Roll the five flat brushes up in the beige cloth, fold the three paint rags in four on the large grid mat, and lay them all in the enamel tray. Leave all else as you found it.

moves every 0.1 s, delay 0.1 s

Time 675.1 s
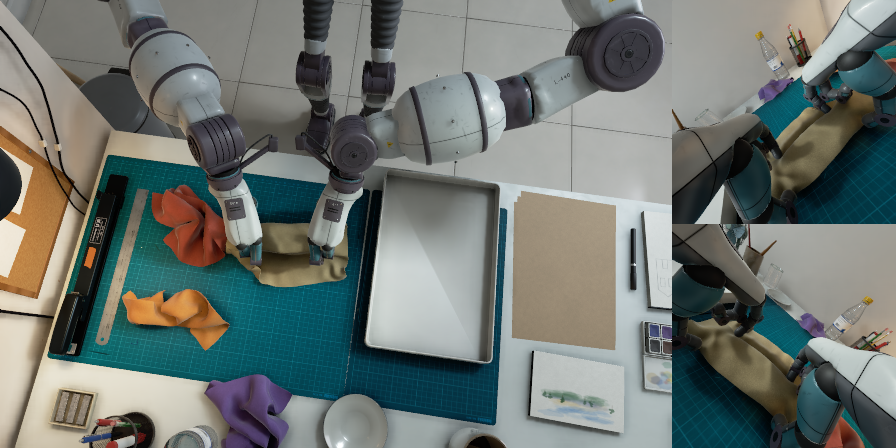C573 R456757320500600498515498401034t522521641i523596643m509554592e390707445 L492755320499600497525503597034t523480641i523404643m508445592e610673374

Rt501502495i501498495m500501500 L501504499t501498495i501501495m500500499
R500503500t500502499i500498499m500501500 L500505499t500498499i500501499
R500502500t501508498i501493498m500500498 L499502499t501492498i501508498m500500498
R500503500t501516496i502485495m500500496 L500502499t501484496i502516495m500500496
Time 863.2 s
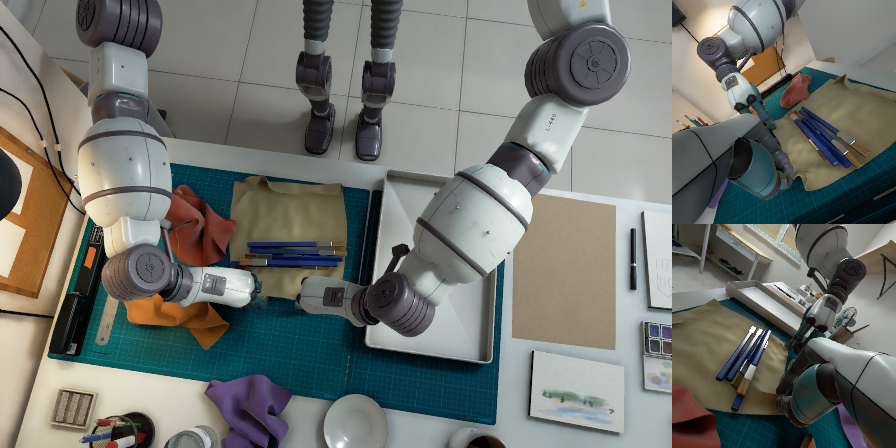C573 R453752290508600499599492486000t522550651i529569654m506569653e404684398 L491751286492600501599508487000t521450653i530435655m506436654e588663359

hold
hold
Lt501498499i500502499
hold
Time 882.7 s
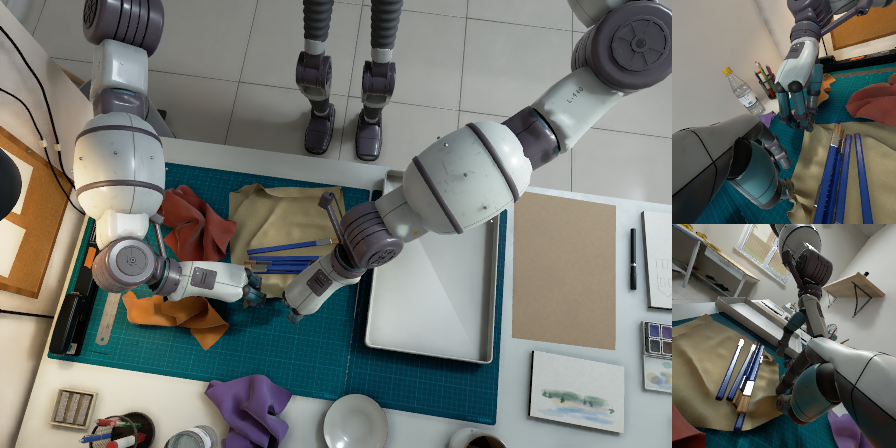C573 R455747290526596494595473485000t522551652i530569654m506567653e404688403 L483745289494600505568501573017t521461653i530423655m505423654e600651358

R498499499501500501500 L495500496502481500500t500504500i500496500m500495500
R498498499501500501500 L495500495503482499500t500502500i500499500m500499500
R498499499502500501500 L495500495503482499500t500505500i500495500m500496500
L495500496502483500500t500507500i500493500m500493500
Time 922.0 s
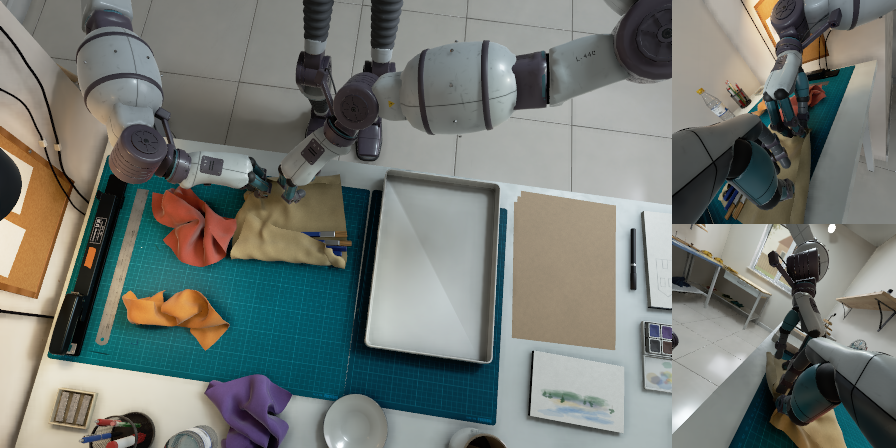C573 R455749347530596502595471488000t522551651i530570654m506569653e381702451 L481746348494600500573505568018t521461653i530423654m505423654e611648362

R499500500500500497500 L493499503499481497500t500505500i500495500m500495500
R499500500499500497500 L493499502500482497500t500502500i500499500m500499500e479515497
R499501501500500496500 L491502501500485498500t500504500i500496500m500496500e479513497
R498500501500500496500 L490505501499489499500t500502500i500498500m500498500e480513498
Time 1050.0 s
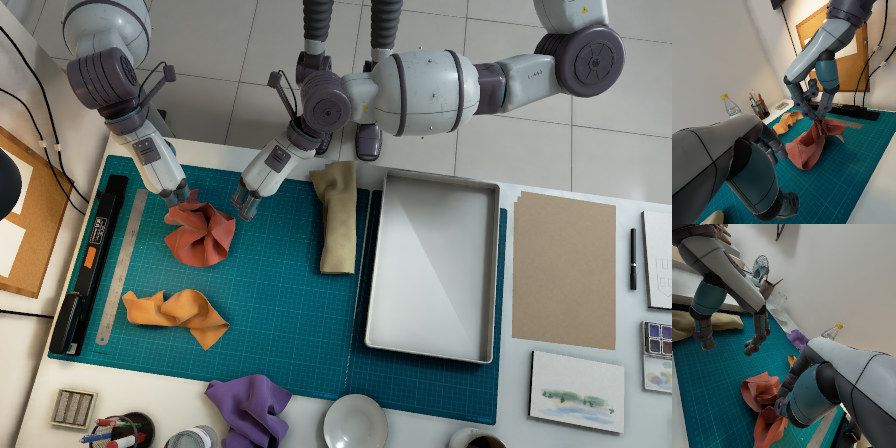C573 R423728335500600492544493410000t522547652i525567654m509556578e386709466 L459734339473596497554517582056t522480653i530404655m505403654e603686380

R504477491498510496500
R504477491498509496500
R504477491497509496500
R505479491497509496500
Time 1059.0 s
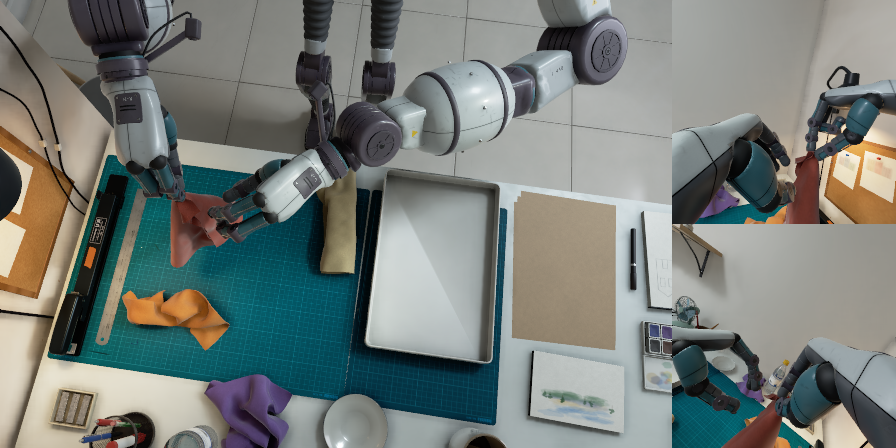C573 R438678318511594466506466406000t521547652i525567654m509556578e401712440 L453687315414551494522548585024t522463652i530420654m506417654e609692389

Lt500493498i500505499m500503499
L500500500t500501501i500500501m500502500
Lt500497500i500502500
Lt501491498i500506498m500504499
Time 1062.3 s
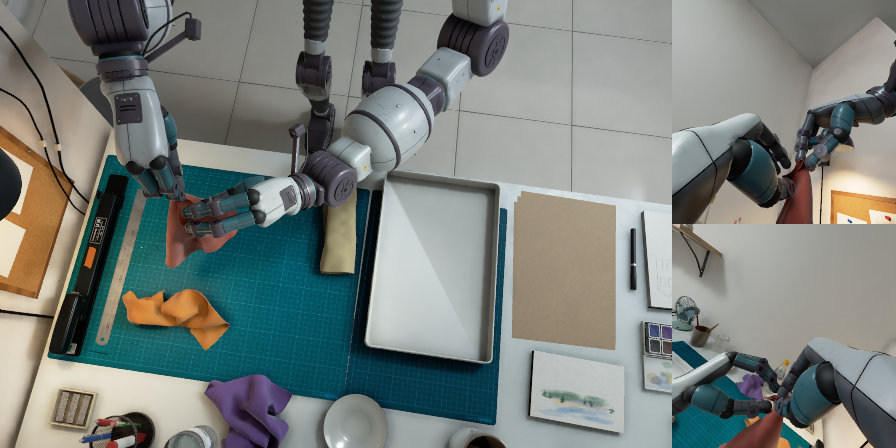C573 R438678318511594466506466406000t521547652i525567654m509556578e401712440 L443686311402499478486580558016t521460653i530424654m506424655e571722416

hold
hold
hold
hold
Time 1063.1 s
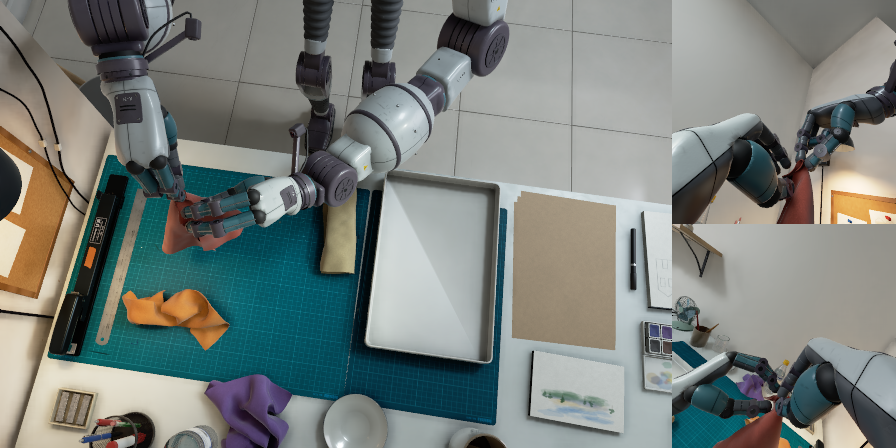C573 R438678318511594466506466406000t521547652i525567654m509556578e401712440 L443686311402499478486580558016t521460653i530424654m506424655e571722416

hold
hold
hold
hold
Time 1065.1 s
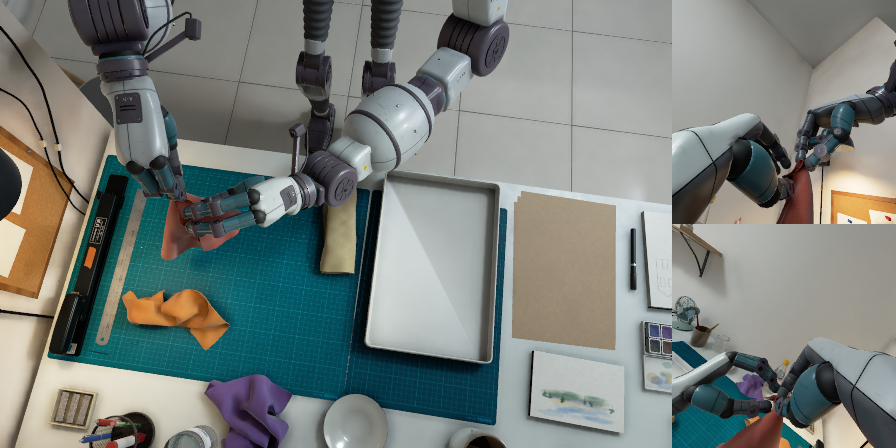C573 R438678318511594466506466406000t521547652i525567654m509556578e401712440 L443686311402499478486580558016t521460653i530424654m506424655e571722416

hold
hold
hold
hold
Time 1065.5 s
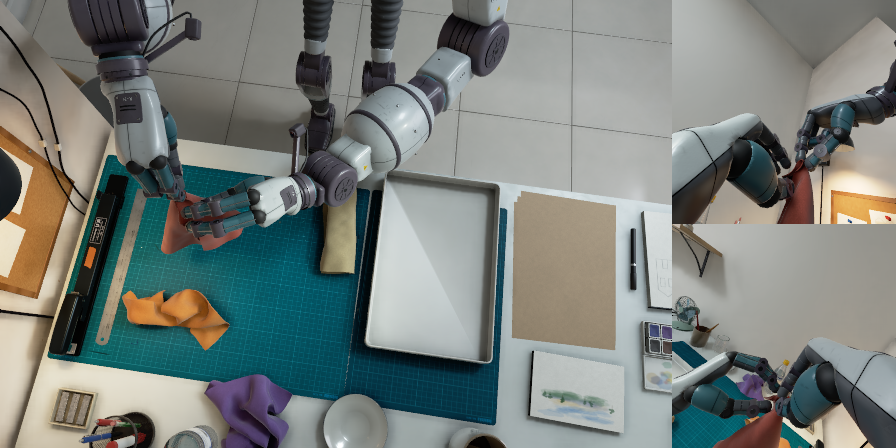C573 R438678318511594466506466406000t521547652i525567654m509556578e401712440 L443686311402499478486580558016t521460653i530424654m506424655e571722416

hold
hold
hold
L499500500t500498500
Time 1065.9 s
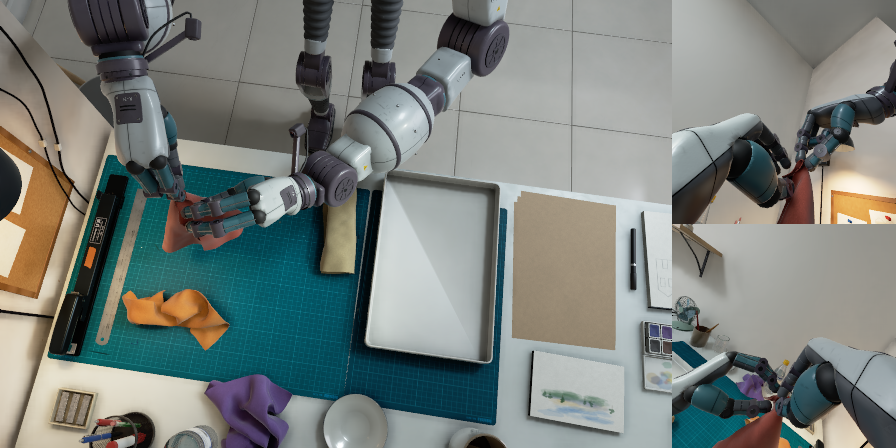C573 R438678318511594466506466406000t521547652i525567654m509556578e401712440 L443686311402499478486580558016t521460653i530424654m506424655e571722416

L498501500i500501500m500502500
Lt500497499m500501500
L498501500t500494498i500504499m500503499
Lt500498500i500502500m500502500
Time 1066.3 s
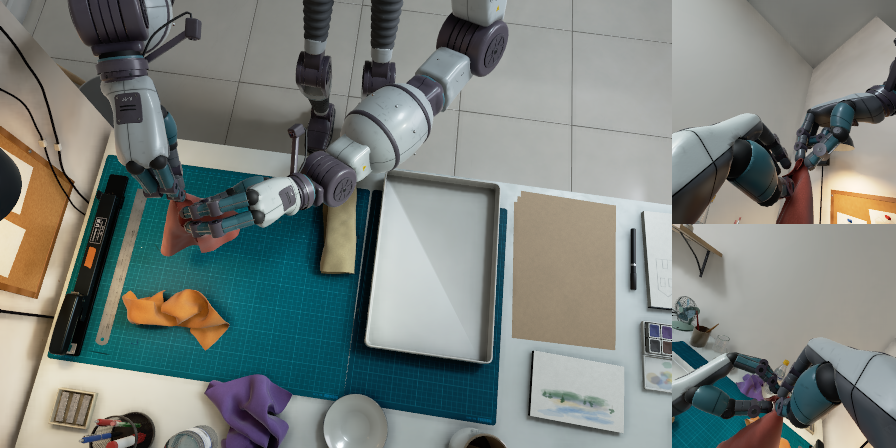C573 R438678318511594466506466406000t521547652i525567654m509556578e401712440 L443686311402499478486580558013t521458653i530425654m506425655e570722416

Li500501500m500501500
Lt500497500i500501500m500501500
Lt500501500i500499500m499500500
Lt500497499i500502499m500502499
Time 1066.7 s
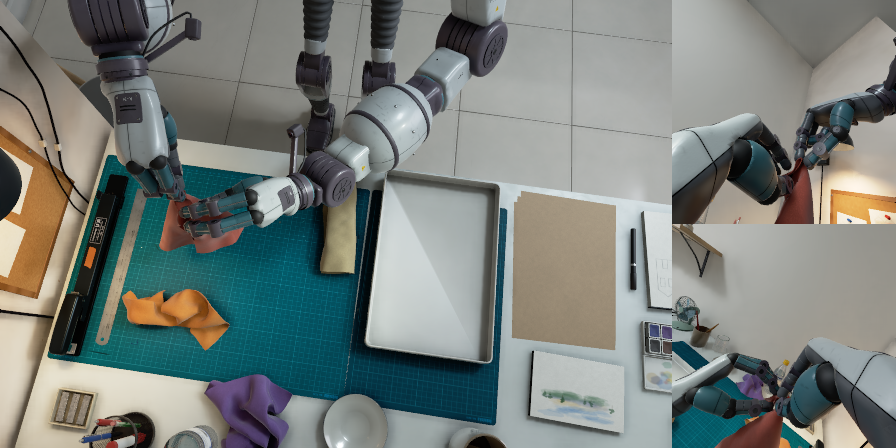C573 R438678318511594466506466406000t521547652i525567654m509556578e401712440 L442686311402499478486580558009t521456653i530426654m506427654e570722416

L500500501t500501500i500500501m500501500
Lt500501500i500499500m501500500
Lt500497500i500501500m500501500
Lt501492498i500505498m500503499
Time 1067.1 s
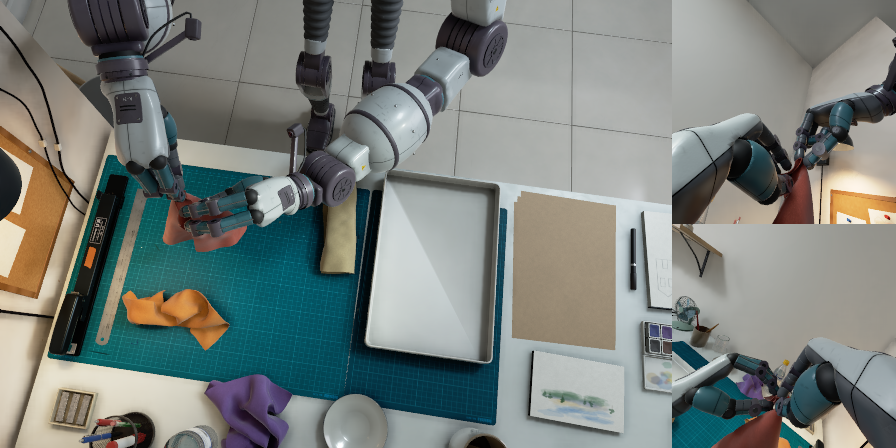C573 R438678318511594466506466406000t521547652i525567654m509556578e401712440 L442686311402499478486580558007t521455653i530427655m506428654e570723416

Lt501490497i500506498
Lt501492497i500505498m500503499
hold
hold
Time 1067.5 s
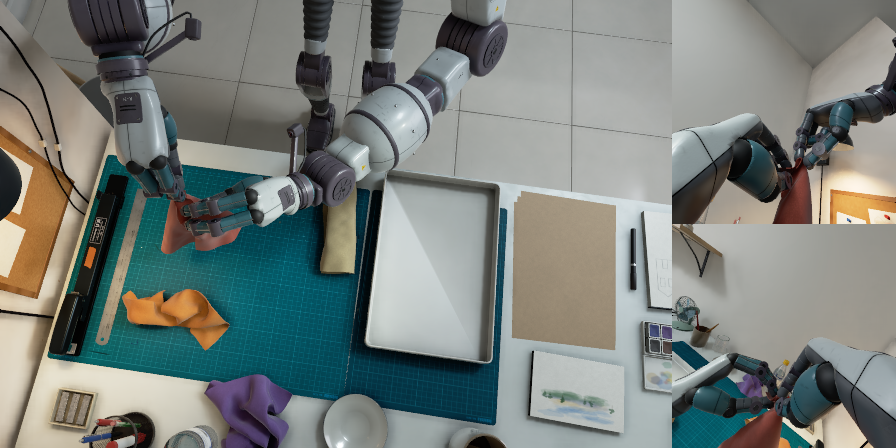C573 R438678318511594466506466406000t521547652i525567654m509556578e401712440 L442686311402499478486580558000t522449651i530430653m506430653e570723416

hold
hold
hold
hold
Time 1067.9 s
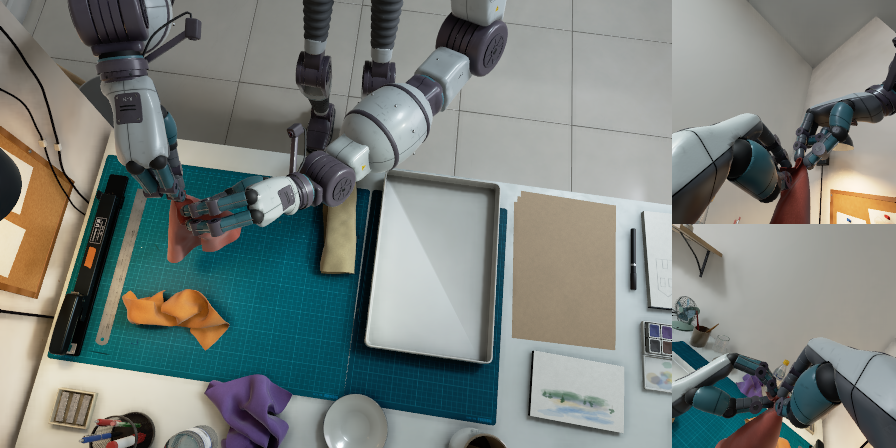C573 R438678318511594466506466406000t521547652i525567654m509556578e401712440 L442686311402499478486580558000t522449651i530430653m506431653e570723416

hold
hold
hold
hold
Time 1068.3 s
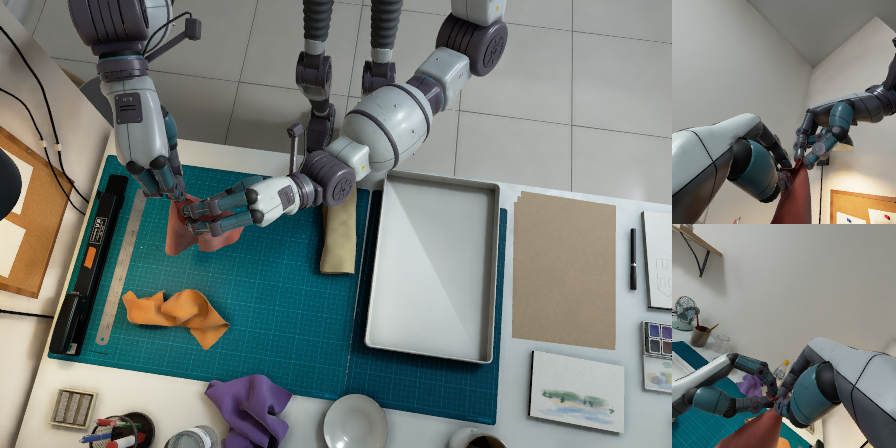C573 R438678318511594466506466406000t521547652i525567654m509556578e401712440 L442686311402499478486580558000t522449651i530430653m506431653e570723416

hold
hold
hold
hold
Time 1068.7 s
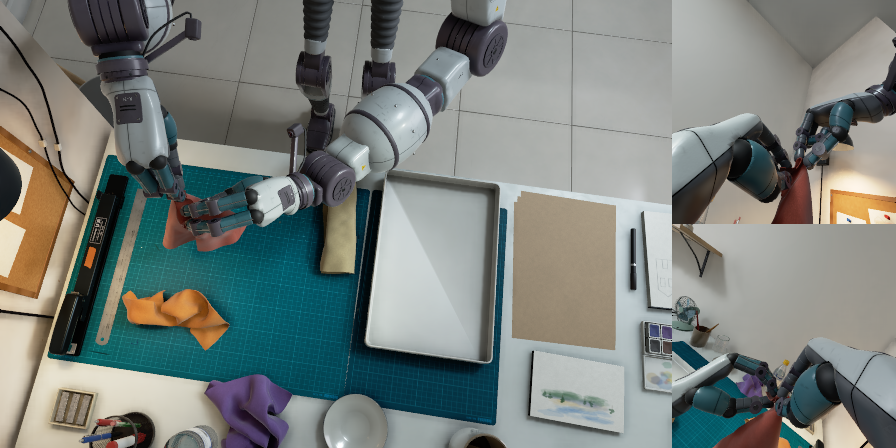C573 R438678318511594466506466406000t521547652i525567654m509556578e401712440 L442686311402499478486580558000t522449651i530430653m506431653e570723416

hold
hold
hold
hold
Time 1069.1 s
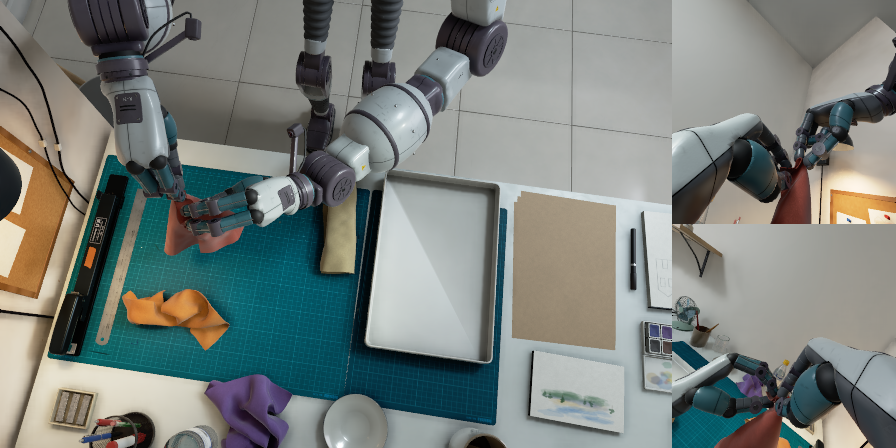C573 R438678318511594466506466406000t521547652i525567654m509556578e401712440 L442686311402499478486580558000t522449651i530430653m506431653e570723416

hold
hold
hold
hold
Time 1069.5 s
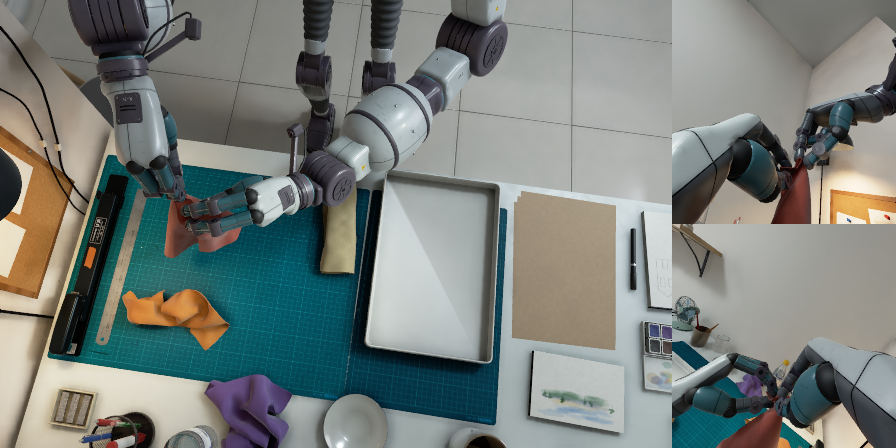C573 R438678318511594466506466406000t521547652i525567654m509556578e401712440 L442686311402499478486580558000t522449651i530430653m506431653e570723416

hold
hold
hold
hold
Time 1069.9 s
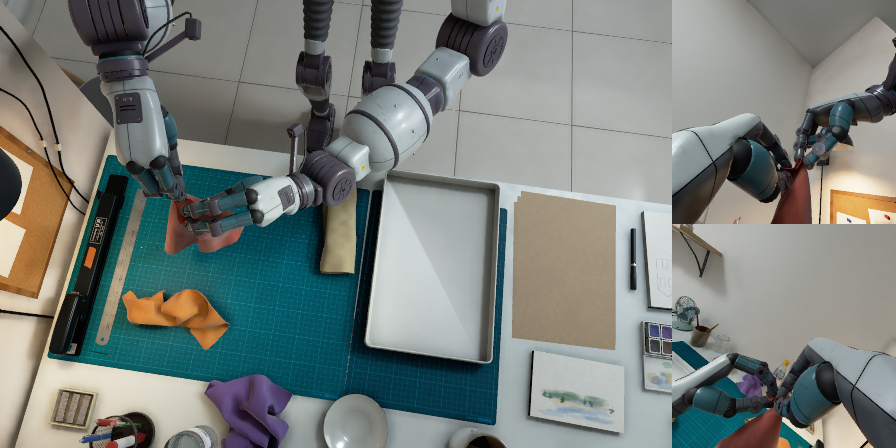C573 R438678318511594466506466406000t521547652i525567654m509556578e401712440 L442686311402499478486580558000t522449651i530430653m506431653e570723416

hold
hold
hold
hold
hold
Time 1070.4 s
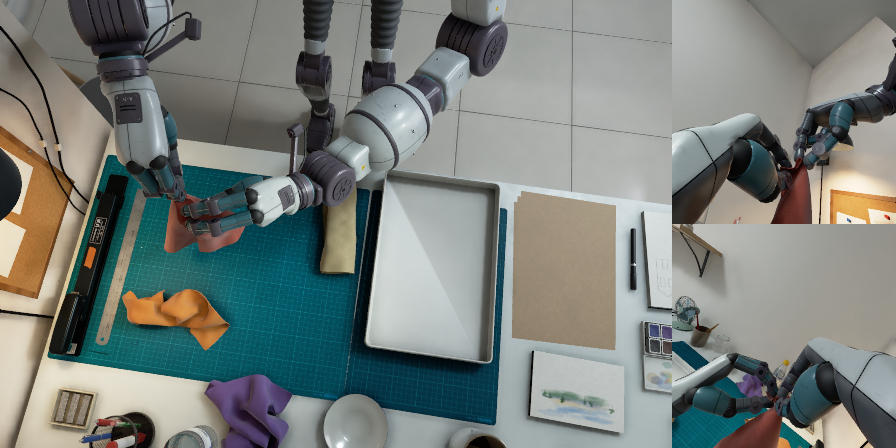C573 R438678318511594466506466406000t521547652i525567654m509556578e401712440 L442686311402499478486580558000t522449651i530430653m506431653e570723416

hold
hold
hold
hold
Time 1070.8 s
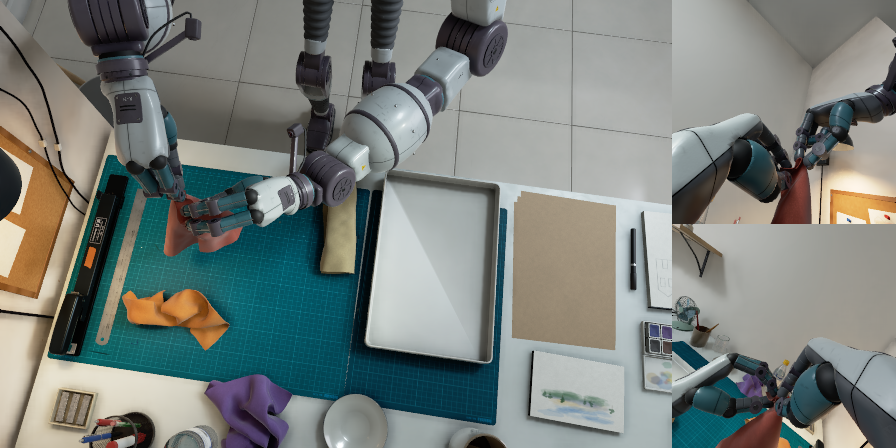C573 R438678318511594466506466406000t521547652i525567654m509556578e401712440 L442686311402499478486580558000t522449651i530430653m506431653e570723416

hold
hold
hold
hold
hold
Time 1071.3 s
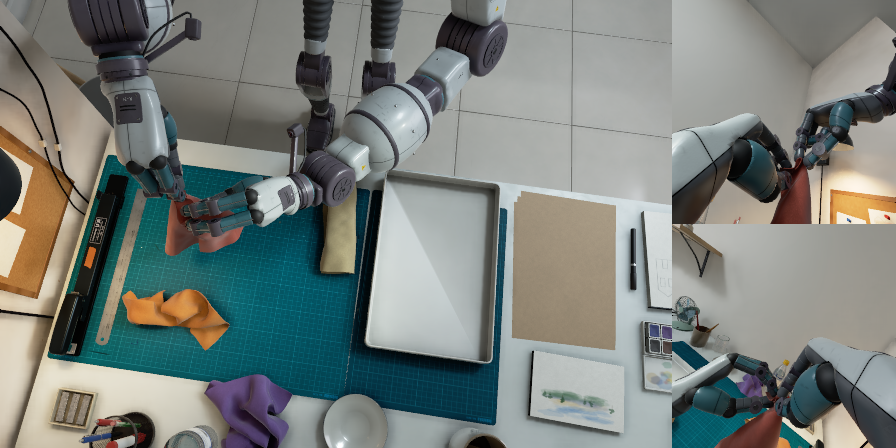C573 R438678318511594466506466406000t521547652i525567654m509556578e401712440 L442686311402499478486580558000t522449651i530430653m506431653e570723416

hold
hold
hold
hold
Rt501505499i500496499m500499502
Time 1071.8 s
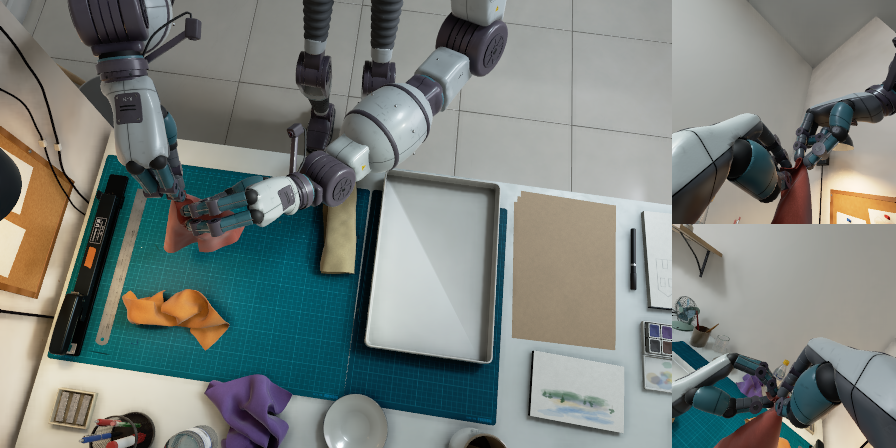C573 R438678318511594466506466406000t521547652i525567654m509556578e401712440 L442686311402499478486580558000t522449651i530430653m506431653e570723416

Rt501500500i499502500m500498508
Rt500497501i499506501
Rt500496501i499507501m500499511
Rt500496501m500500507
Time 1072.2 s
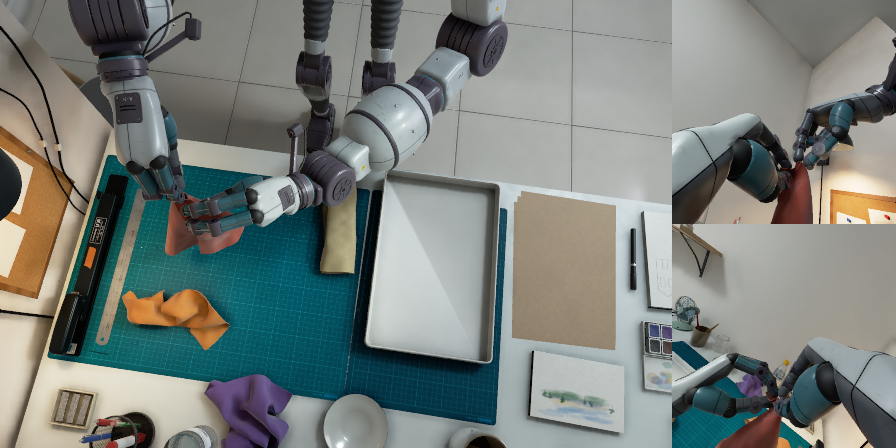C573 R438678318511594466506466406000t521546653i524570655m509554586e401712440 L442686311402499478486580558000t522449651i530430653m506431653e570723416

Ri500502500m500501506
Rt500496500i499503500m500501502
Rt500495500i499505500
hold
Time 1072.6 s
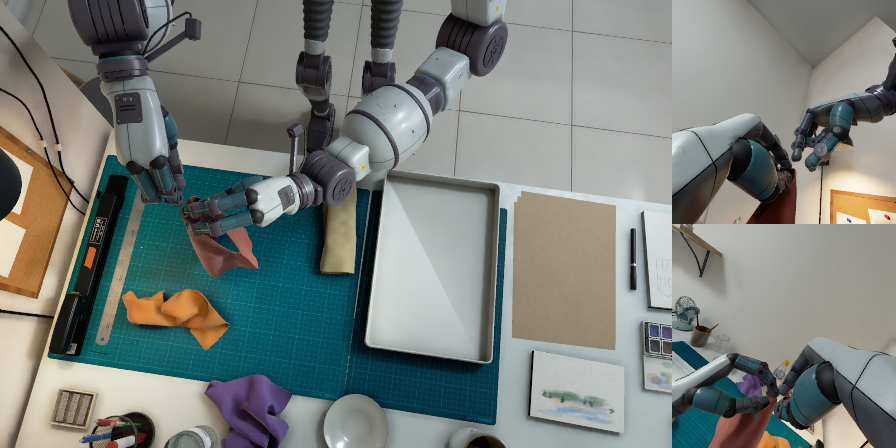C573 R438678318511594466506466406003t521541653i524575655m509555593e401712440 L442686311402499478486580558000t522449651i530430653m506431653e570723416

hold
hold
hold
Rt500496500i499503500
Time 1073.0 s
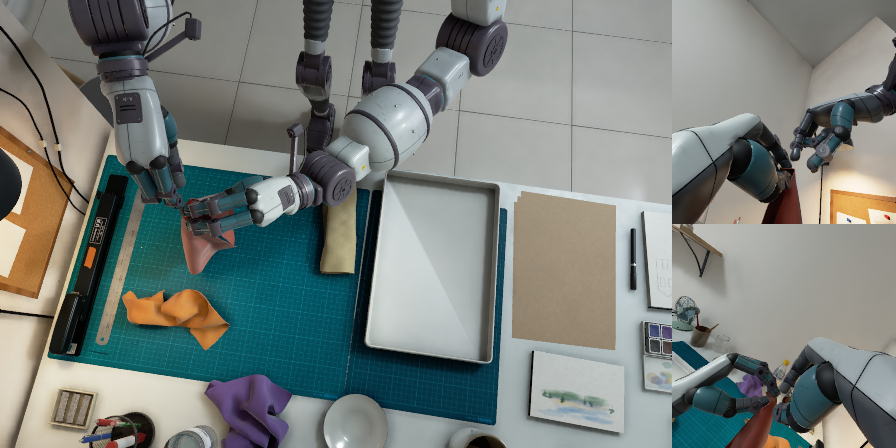C573 R438678318511594466506466406008t521538653i523579655m509555593e401712440 L442686311402499478486580558000t522449651i530430653m506431653e570723416

Rt500495500i499505500
Rt500495500
hold
Ri500501500
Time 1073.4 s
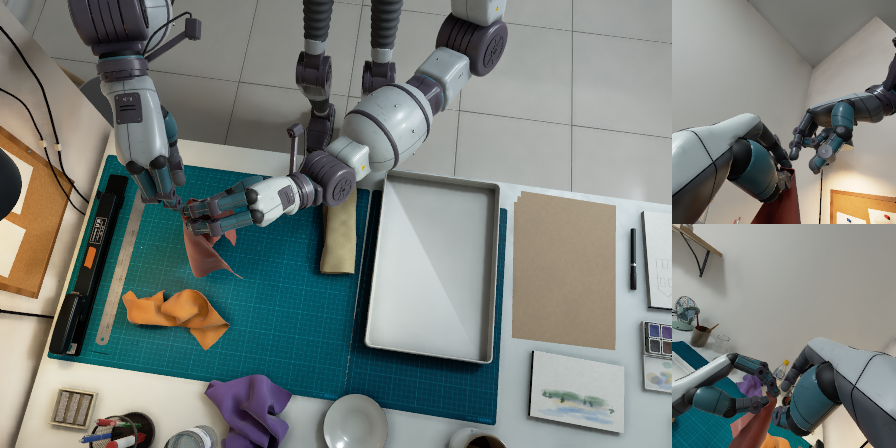C573 R438678318511594466506466406015t521533653i523583655m509555593e401712440 L442686311402499478486580558000t522449651i530430653m506431653e570723416

hold
hold
hold
hold
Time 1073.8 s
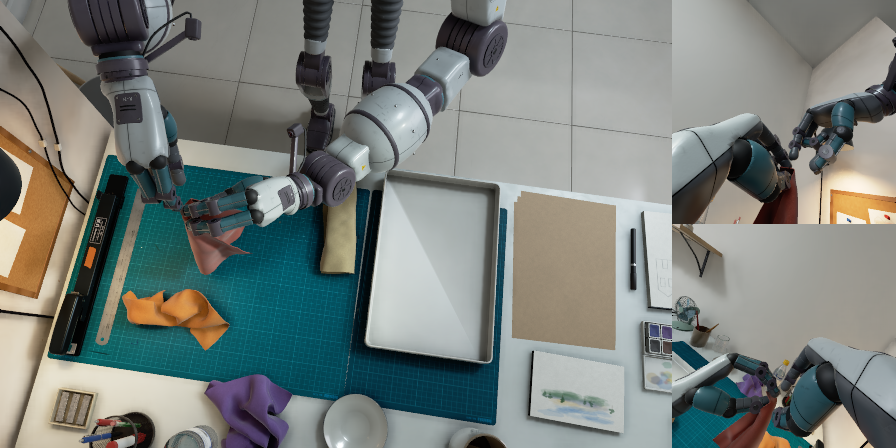C573 R438678318511594466506466406016t521533653i523583655m509555593e401712440 L442686311402499478486580558000t522449651i530430653m506431653e570723416

R493494501 L503500500
R485488502i500501500 L506500499
R481484503t500498500i499502500 L507500499
R482486503500500499500 L507500499500500499500
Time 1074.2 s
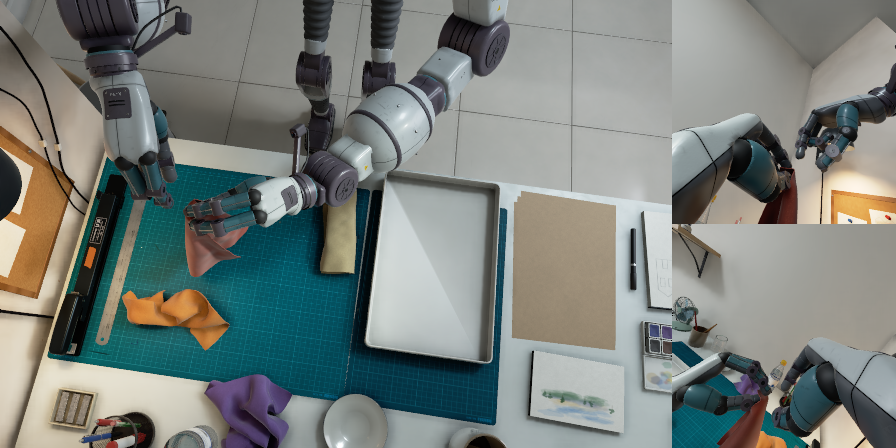C573 R434675318511594466506465406016t521533653i523584655m509555593e399711440 L444686311402499478486580558000t522449651i530430653m506431653e571722417

R487495504501500496500i500502500 L508495500502497495500
R491505506502500493500 L510490501505494489500
R494511508503500491500 L511487503506493486500
R494510509503501491500 L511487504506492486500
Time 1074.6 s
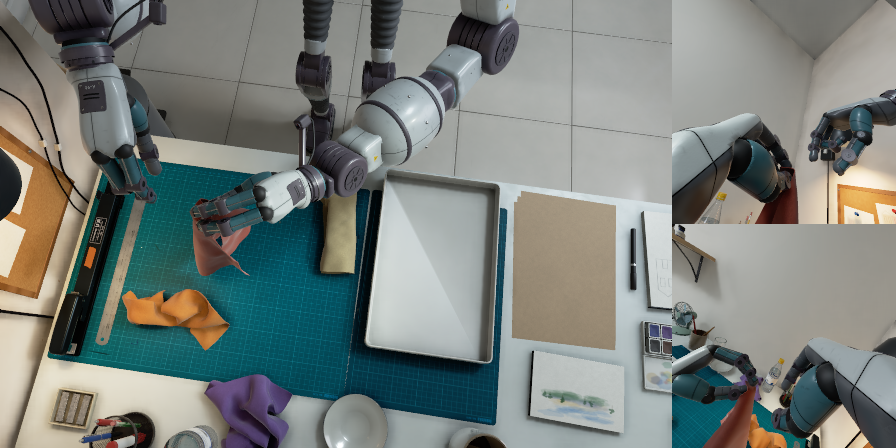C573 R429674320517593468504467406019t521531653i523586655m509555593e396710441 L448684311404510473492579561000t522449651i530430653m506431653e576722417

R494511508503501491500 L510487503505492486500
R493512507502501490500 L510488502506492485500
R492512507502500490500 L510487501506492485500e519489486
R493512507503500491500 L510488502506493485500e517488483
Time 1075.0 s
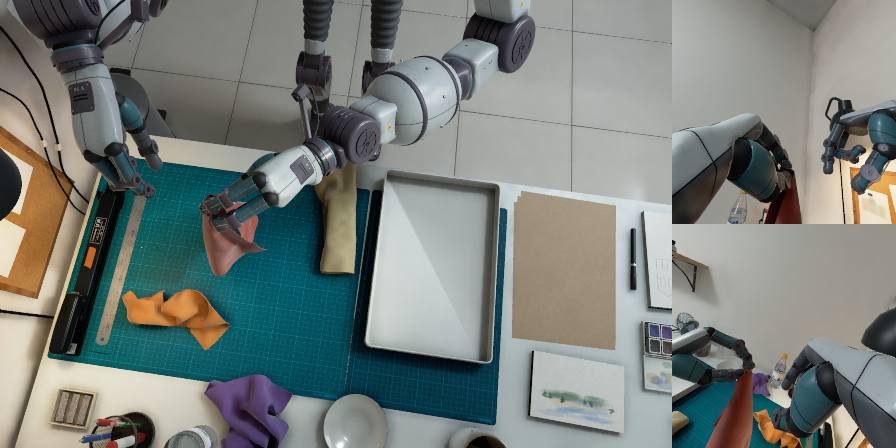C573 R427678324530591471498470405019t521531653i523586655m509555593e398713447 L452680312412532465500574567000t522449651i530430653m506431653e583721417

R494511508503501491500 L510487502505493486500e513487481
R495512507502501491500 L509488503506493486500e509487479
R500516505502500491500 L510487501506492485500e507485477
R506520503501500491500e518512512 L511488501506492485500e504484475
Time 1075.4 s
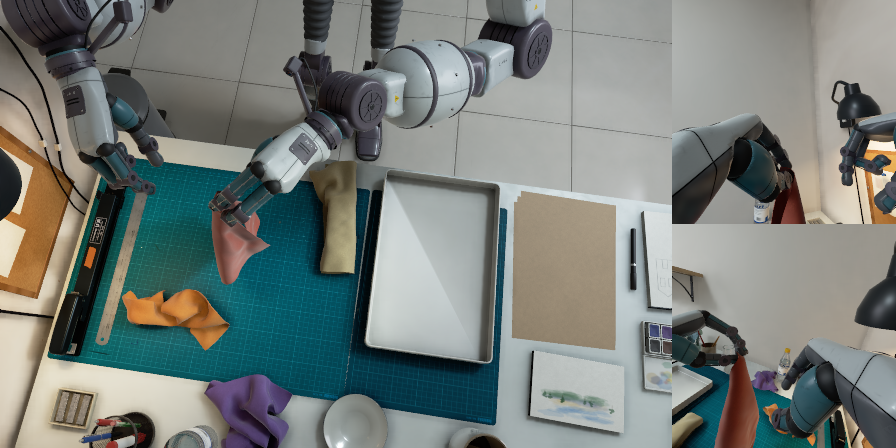C573 R426682327540588473494473404019t521531653i523586655m509555593e400716452 L456677312422549460506568573000t522449651i530430653m506431653e589716409

R510523502501500491500e521513513 L512488500506492485500e501484474
R511525502501500491500e520513513 L513490500507492485500
R510522502501500491500 L512488500506493485500
R509523502501500491500 L511490500506493484500
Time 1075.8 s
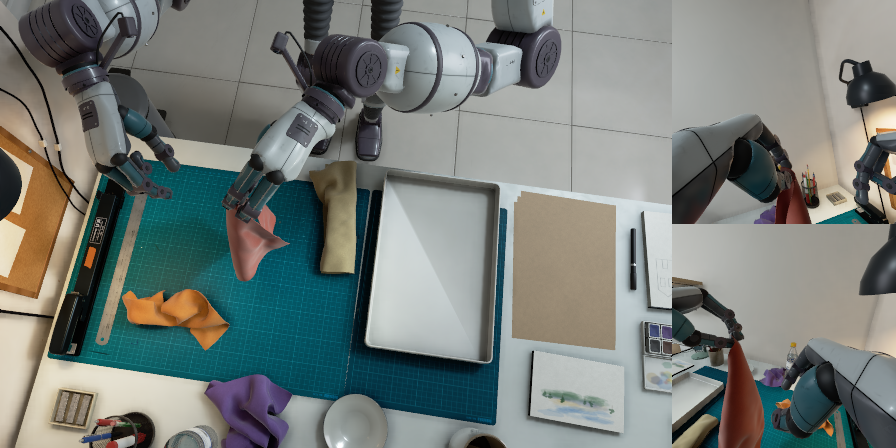C573 R429691328551582475491476403019t521531653i523586655m509555593e408721458 L462673313439567458511560579000t522449651i530430653m506431653e590710400

R510524502501500491500 L510490499506492484500
R510523502501500491500 L511489499507492485500
R510524503501500491500 L511490499507492485500
R510523502501500491500 L511489499507492484500
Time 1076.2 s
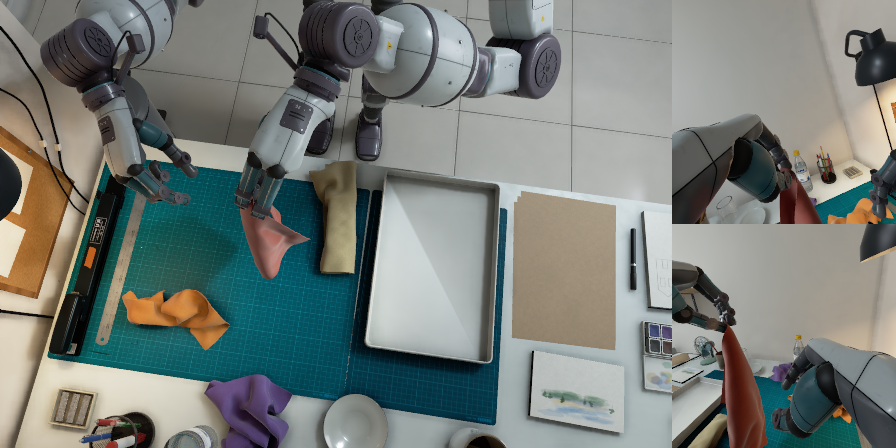C573 R434700329561576476488479403019t521531653i523586655m509555593e415725463 L467670312460582459514550585000t522449651i530430653m506431653e585703389

R510524502501500490500 L510490499506492484500e482476471
R509521502501500491500 L510490499506493486500
R506514502501500494500 L506494499504495491500
R503505501 L502497500502498496500
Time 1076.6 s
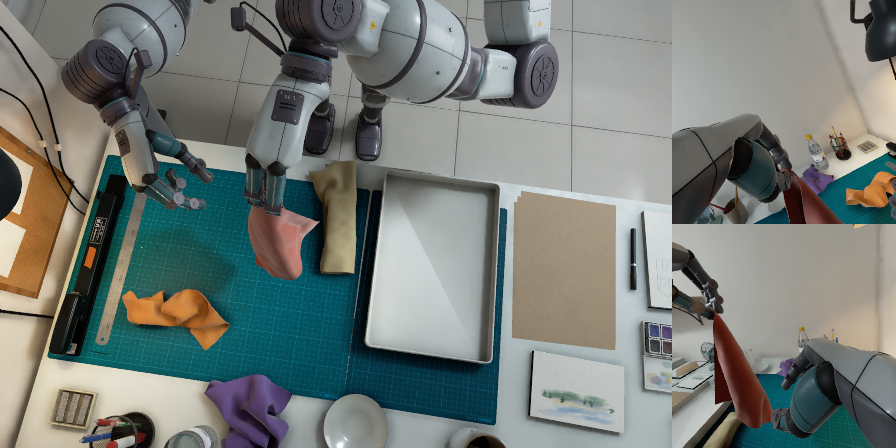C573 R438709330571567477486482403019t521531653i523586655m509555593e422728468 L473666312482591463514540591000t522449651i530430653m506431653e579694379

hold
hold
hold
hold
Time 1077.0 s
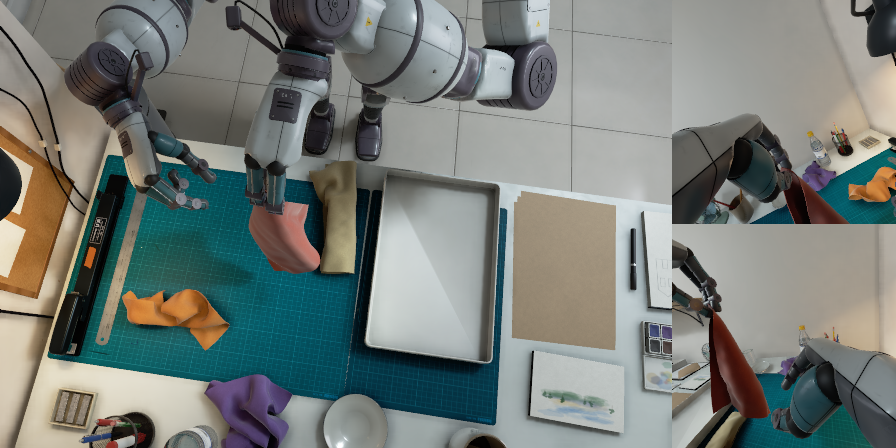C573 R439710330572566478486483403019t521531653i523586655m509555593e423728469 L474665313486592464513538592000t522449651i530430653m506431653e577693377

hold
hold
hold
hold
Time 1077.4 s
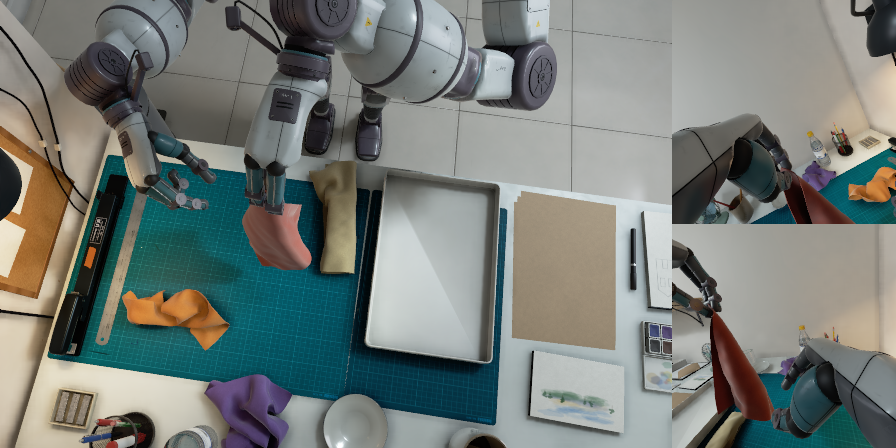C573 R439710330572566478486483403019t521531653i523586655m509555593e423728469 L474665312486592464514538592000t522449651i530430653m506431653e577693377

hold
hold
hold
hold
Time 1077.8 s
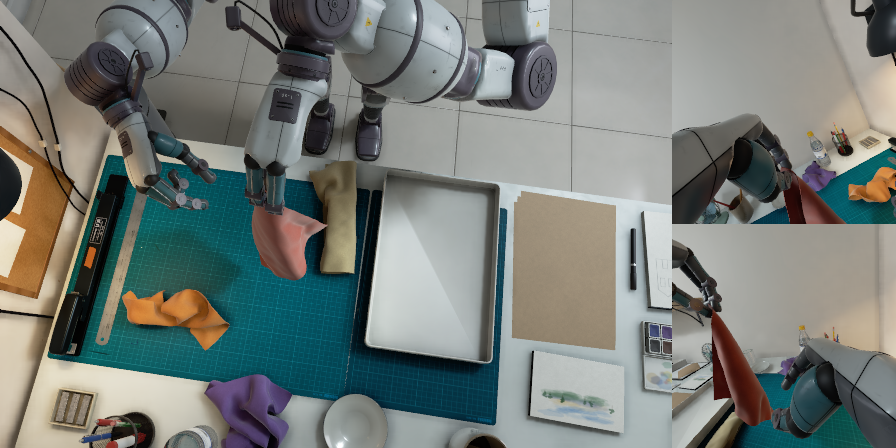C573 R439710330572566478486483403019t521531653i523586655m509555593e423728469 L474665312486592464514538592000t522449651i530430653m506431653e577693377

hold
hold
hold
hold
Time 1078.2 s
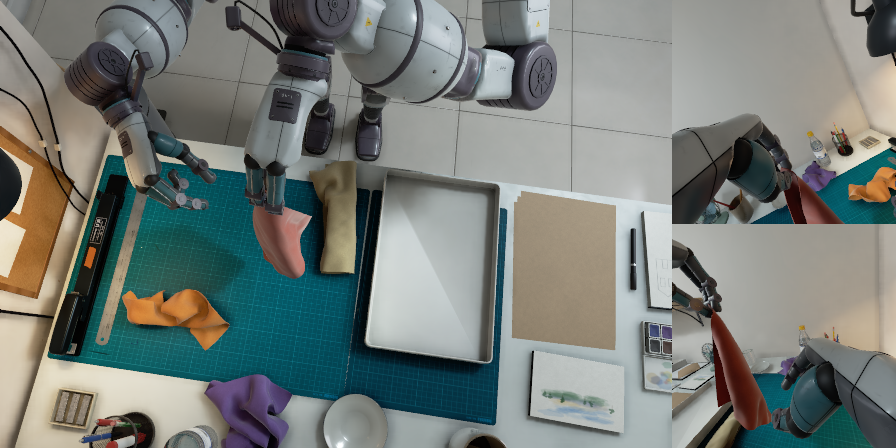C573 R439710330572566478486483403019t521531653i523586655m509555593e423728469 L474665312486592464514538592000t522449651i530430653m506431653e577693377

hold
hold
hold
hold
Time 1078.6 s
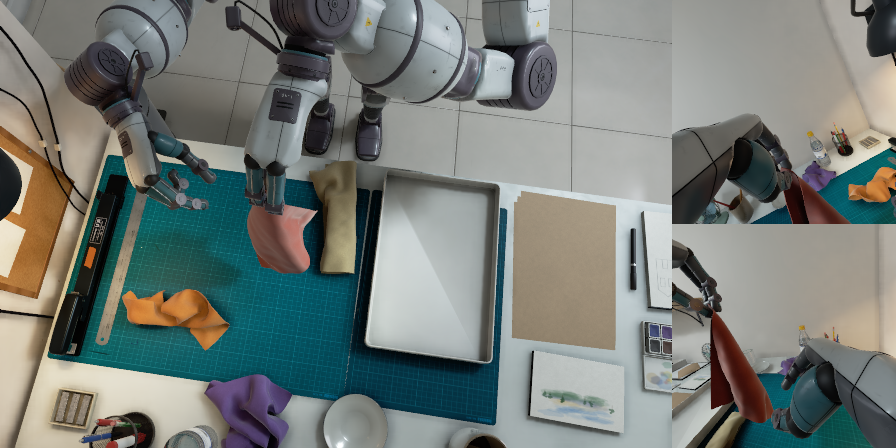C573 R439710330572566478486483403019t521531653i523586655m509555593e423728469 L474665312486592464514538592000t522449651i530430653m506431653e577693377

hold
hold
hold
hold
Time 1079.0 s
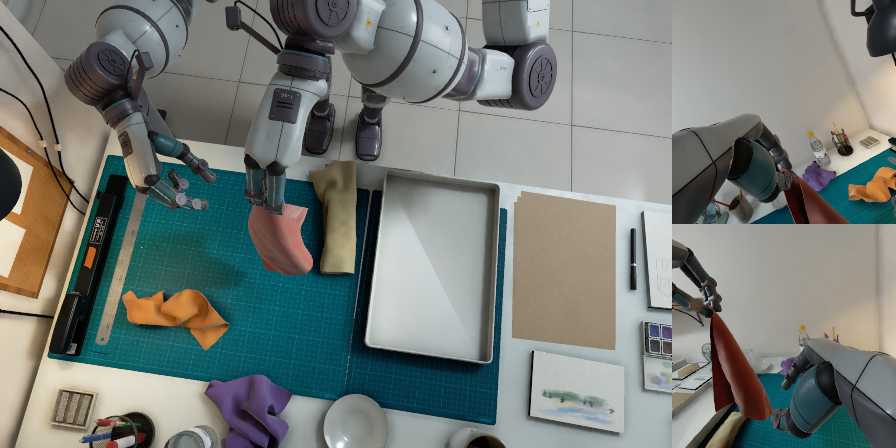C573 R439710330572566478486483403019t521531653i523586655m509555593e423728469 L474665312486592464514538592000t522449651i530430653m506431653e577693377

hold
hold
hold
hold
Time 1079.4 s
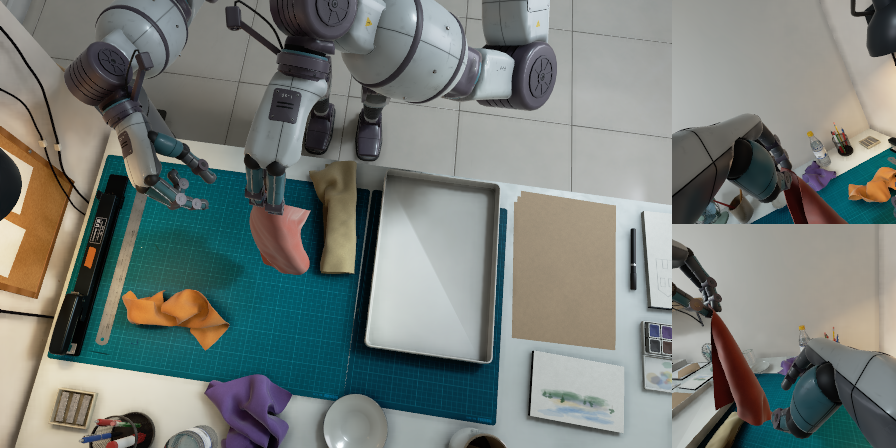C573 R439710330572566478486483403019t521531653i523586655m509555593e423728469 L474665312486592464514538592000t522449651i530430653m506431653e577693377

hold
hold
hold
hold
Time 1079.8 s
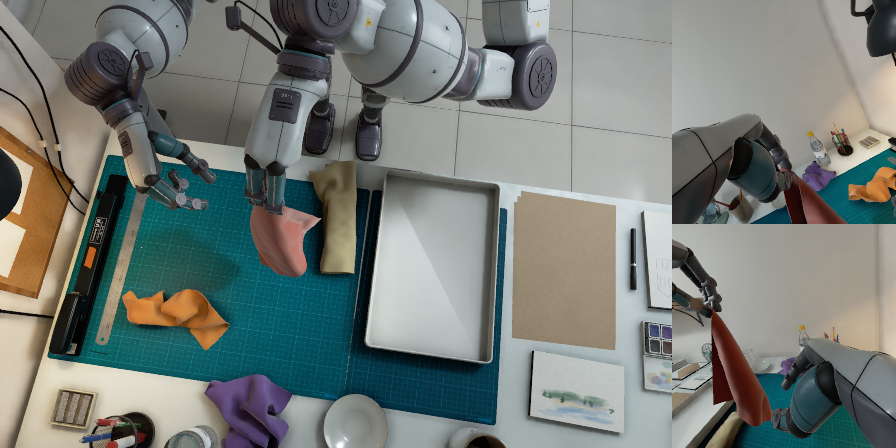C573 R439710330572566478486483403019t521531653i523586655m509555593e423728469 L474665312486592464514538592000t522449651i530430653m506431653e577693377

hold
hold
hold
hold
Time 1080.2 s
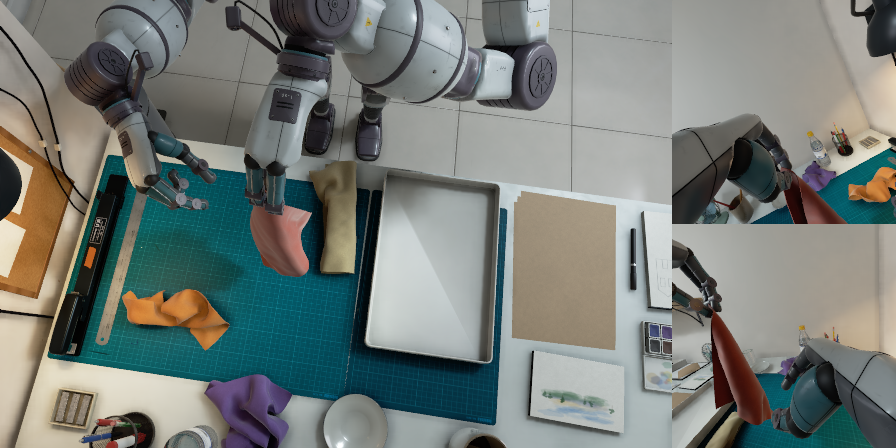C573 R439710330572566478486483403019t521531653i523586655m509555593e423728469 L474665312486592464514538592000t522449651i530430653m506431653e577693377

hold
hold
hold
hold
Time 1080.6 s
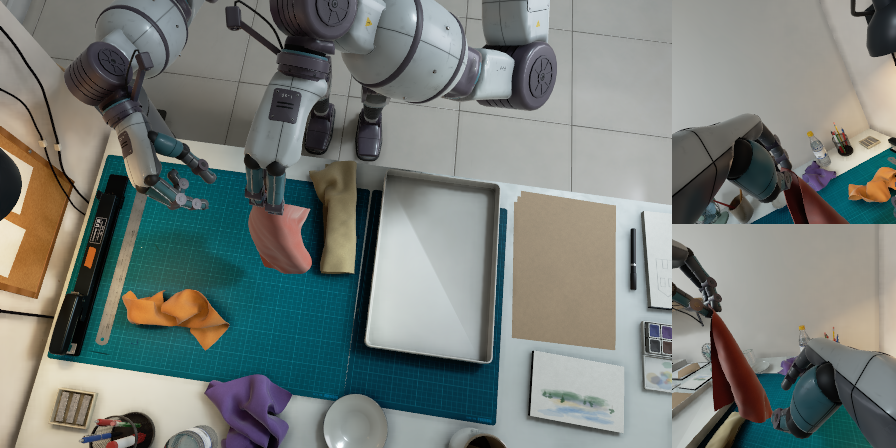C573 R439710330572566478486483403019t521531653i523586655m509555593e423728469 L474665312486592464514538592000t522449651i530430653m506431653e577693377

hold
hold
hold
hold
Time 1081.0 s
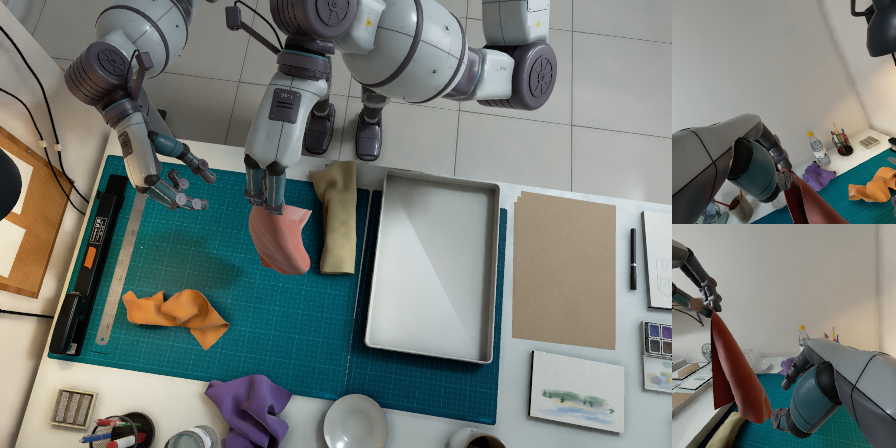C573 R439710330572566478486483403019t521531653i523586655m509555593e423728469 L474665312486592464514538592000t522449651i530430653m506431653e577693377

hold
hold
hold
hold
